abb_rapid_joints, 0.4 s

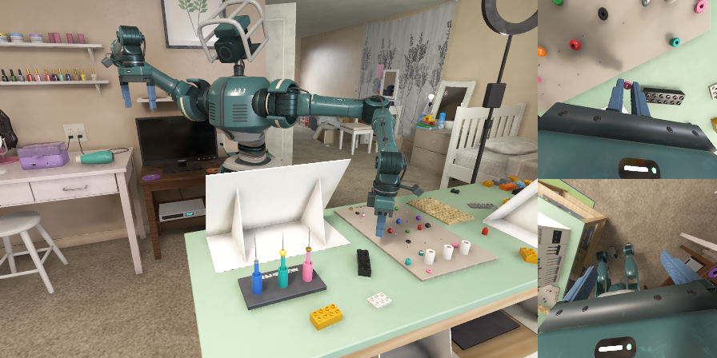R joints 138 43 -107 106 -53 97 -120, 377 -177 404, 0 0 -100, 0 -100 0, 110. L joints 94 104 -115 90 89 -69 -97, 261 622 65, 0 0 -100, 99 12 1, 14. Torso joints 397. Base. Camera 1072 675 504, -83 -43 -35, -46 89 -1
T_ROB_R: MoveAbsJ [137.7,43.1,-107.3,106.5,-53.0,96.7,-119.8], vmax, fine, tool0;
T_ROB_R: g_MoveTo 110.0;
T_ROB_L: MoveAbsJ [94.3,104.1,-114.8,89.6,88.9,-69.0,-97.3], vmax, fine, tool0;
T_ROB_L: g_MoveTo 13.7;
Set_torso [396.8];
Set_base [0.0,0.0,0.0];

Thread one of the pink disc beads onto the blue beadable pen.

T_ROB_L: MoveAbsJ [94.5,96.0,-108.9,96.9,87.9,-75.7,-89.7], vmax, fine, tool0;
T_ROB_L: g_MoveTo 0.0;
